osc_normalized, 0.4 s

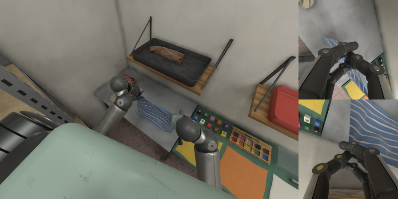R 418 -18 282, 55 9 -83, -31 95 -10, 0, tips 0 -2 143, 23 -7 142, 0 9 149, -23 -9 142. L 483 256 284, 49 -8 -87, 64 -64 42, 0, tips 0 3 143, 23 9 142, 0 -12 150, -23 9 142. Base. Head 23 54. Camera 120 29 829, 53 22 -81, 39 -92 0

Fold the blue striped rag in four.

[-0.005, 0.005, 0.003, -0.001, 0.001, -0.014, 1.00, 0.000, 0.000, 0.000, 0.000, 0.000, 0.000, 0.000, 0.000, 0.000, 0.000, 0.000, 0.000, 0.002, -0.004, 0.001, 0.000, 0.000, 0.000, 1.00, 0.000, 0.000, 0.000, 0.000, 0.000, 0.000, 0.000, 0.000, 0.000, 0.000, 0.000, 0.000, 0.000, 0.000, 0.000, 0.000, 0.000]
